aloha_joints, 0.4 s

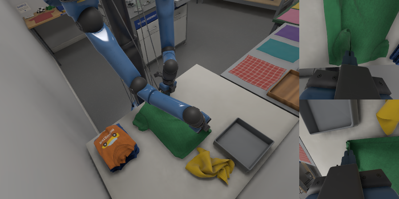R joints -10 29 69 25 -89 12, 617 -24 63, 7 44 -90, 0 -90 -44, 3. L joints -39 1 116 11 -108 43, 344 -51 86, -1 -23 -97, 0 -97 23, 4. Torso joints 691. Base. Camera 790 -385 796, -56 28 -78, 61 78 -16
[-0.680, 0.012, 2.030, 0.197, -1.892, 0.753, 0.04, -0.179, 0.508, 1.202, 0.429, -1.547, 0.218, 0.03, 0.691, 0.000, 0.000, 0.000]

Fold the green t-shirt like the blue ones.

[-0.783, 0.082, 1.865, 0.116, -1.844, 0.817, 0.06, -0.110, 0.495, 1.126, 0.559, -1.481, 0.117, 0.06, 0.691, 0.000, 0.000, 0.000]
